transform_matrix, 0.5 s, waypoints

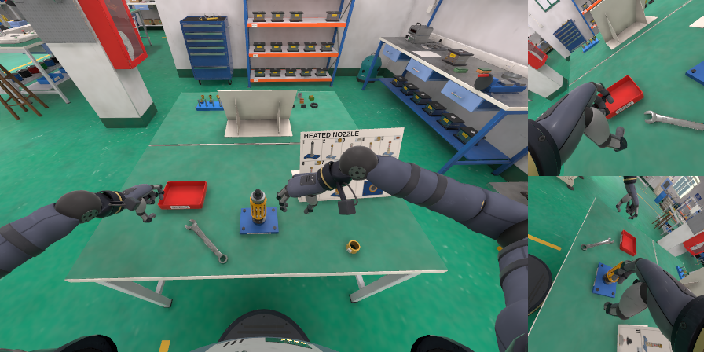R 422 -93 217, 0 0 -100, 24 97 0, 47, tips 15 16 124, 24 78 125, 6 78 125, -10 40 66, -21 39 60. L 465 352 155, 6 -17 -98, -100 6 -7, 34, tips 15 -13 109, 15 -80 110, 6 -44 75, -10 -40 66, -22 -39 60. Base. Head 0 48. Camera 129 0 685, 67 0 -74, 0 -100 0
right matrix: -0.971 0.239 0.004 0.422 0.239 0.971 -0.003 -0.093 -0.005 -0.002 -1.000 0.217; gripper: 0.047; thumb: 0.015 0.016 0.124; index: 0.024 0.078 0.125; middle: 0.006 0.078 0.125; ring: -0.010 0.040 0.066; little: -0.021 0.039 0.060
left matrix: -0.072 -0.996 0.056 0.465 -0.983 0.061 -0.172 0.352 0.168 -0.068 -0.983 0.155; gripper: 0.034; thumb: 0.015 -0.013 0.109; index: 0.015 -0.080 0.110; middle: 0.006 -0.044 0.075; ring: -0.010 -0.040 0.066; little: -0.022 -0.039 0.060
base: 0.000 0.000 0.000
head: 0.001 0.837

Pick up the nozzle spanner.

right matrix: -0.975 0.222 0.004 0.421 0.222 0.975 -0.003 -0.090 -0.004 -0.002 -1.000 0.215; index: 0.024 0.077 0.126; ring: -0.010 0.040 0.065; little: -0.021 0.039 0.059
left matrix: -0.405 -0.914 0.028 0.476 -0.914 0.405 -0.014 0.296 0.001 -0.032 -1.000 0.095; thumb: 0.015 -0.013 0.110; index: 0.015 -0.081 0.111; middle: 0.007 -0.044 0.074
